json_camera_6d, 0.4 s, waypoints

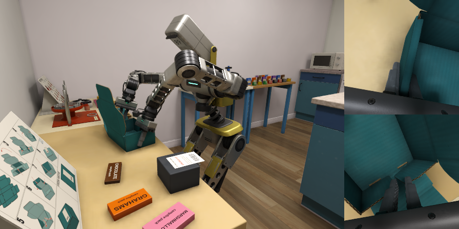R -285 32 1108, -34 93 13, -85 -24 -47, 14. L -158 136 949, -34 94 0, -61 -23 76, 9. Base. Camera 432, -2 -96 -29
{"right": {"position": [-0.285, 0.032, 1.108], "rotation": [0.406, 0.265, -0.875, -0.850, -0.242, -0.468], "gripper": 0.014}, "left": {"position": [-0.158, 0.136, 0.949], "rotation": [-0.713, -0.255, -0.653, -0.613, -0.226, 0.757], "gripper": 0.009}, "base": [0.000, 0.000, 0.000]}

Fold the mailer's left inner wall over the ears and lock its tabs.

{"right": {"position": [-0.289, 0.039, 1.108], "rotation": [0.406, 0.264, -0.875, -0.847, -0.251, -0.469], "gripper": 0.014}, "left": {"position": [-0.160, 0.139, 0.948], "rotation": [-0.712, -0.252, -0.656, -0.617, -0.223, 0.755], "gripper": 0.005}, "base": [0.000, 0.000, -0.001]}
